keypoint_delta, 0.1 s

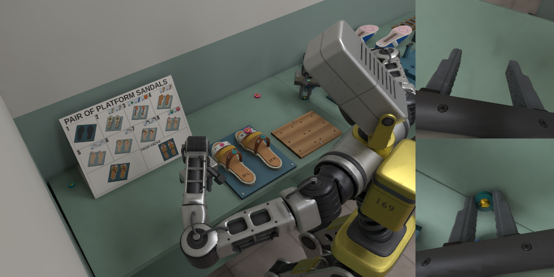R 404 1046 1328, 0 100 1, -98 0 18, 21. L -49 960 736, 0 100 0, -81 0 -59, 56. Base. Camera 1060, -2 70 72, 100 3 0

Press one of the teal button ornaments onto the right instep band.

R498484498479500503520500495 L500500500500500500500500500 B500500500
